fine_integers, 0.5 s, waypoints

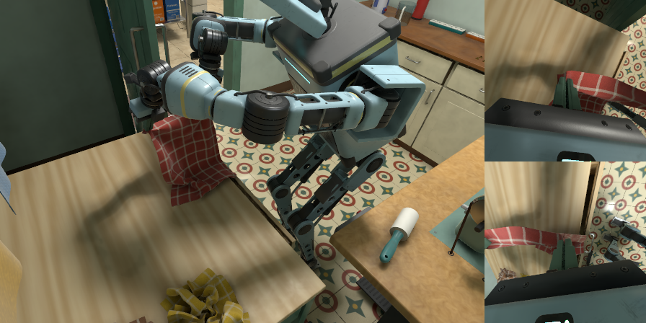R 451 -113 385, 25 6 -97, -81 -53 -25, 2. L 640 -26 389, 19 -33 -92, -91 -41 -4, 2. Base. Camera 660 801 974, -28 -68 -68, -94 34 4
45124,-11277,38524,-25831,14228,-2831,232,64047,-2644,38937,24488,-15883,5194,192,0,0,0

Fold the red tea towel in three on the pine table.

45734,-13984,41155,-25641,14117,-3061,0,64754,-5321,41505,24269,-15836,5956,0,0,-11,-7
